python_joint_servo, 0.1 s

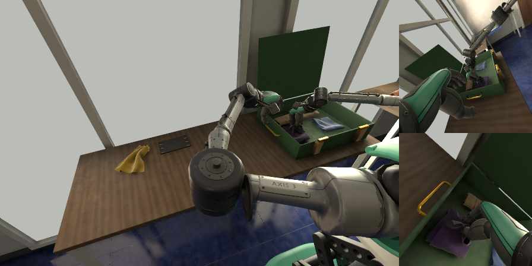R joints 70 33 -78 86 49 -71 56, 562 -98 66, -17 0 -99, 99 0 -17, 0, tips 16 41 124, 22 52 126, 2 46 125, -12 47 122, -28 49 109. L joints 103 70 -99 111 132 -44 -47, 461 136 268, 11 -32 -94, -32 88 -34, 65, tips 15 -7 124, 21 -86 125, 4 -86 125, -12 -87 122, -28 -90 109. Torso joints 324. Base. Camera -45 551 700, 75 -18 -63, -29 -95 -8
right.servo_j([1.220, 0.568, -1.366, 1.502, 0.849, -1.246, 0.981])
right.gripper.move(0.000)
right.move_thumb(0.016, 0.041, 0.124)
right.move_index(0.022, 0.052, 0.126)
right.move_middle(0.002, 0.046, 0.125)
right.move_ring(-0.012, 0.047, 0.122)
right.move_little(-0.028, 0.049, 0.109)
left.servo_j([1.803, 1.224, -1.721, 1.929, 2.300, -0.760, -0.817])
left.gripper.move(0.065)
left.move_thumb(0.015, -0.007, 0.124)
left.move_index(0.021, -0.086, 0.125)
left.move_middle(0.004, -0.086, 0.125)
left.move_ring(-0.012, -0.087, 0.122)
left.move_little(-0.028, -0.090, 0.109)
torso.move(0.324)
base.move(0.000, 0.000, 0.000)

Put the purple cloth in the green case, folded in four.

right.servo_j([1.221, 0.548, -1.365, 1.462, 0.862, -1.242, 0.960])
right.move_thumb(0.018, 0.070, 0.111)
right.move_index(0.019, 0.034, 0.118)
right.move_middle(0.005, 0.039, 0.121)
right.move_little(-0.028, 0.050, 0.109)
left.move_thumb(0.015, -0.006, 0.124)
